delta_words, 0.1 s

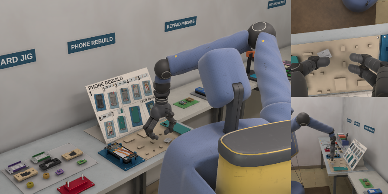R 79 883 1570, 0 100 -1, -83 -1 -55, 46, tips 0 -35 159, 15 33 160, -15 33 160. Base. Camera 935, 0 40 92, 100 -1 0

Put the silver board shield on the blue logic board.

R right 14 down 1 away 17 ccw 8 open 1t500500500i500501500m500500500 B500500500
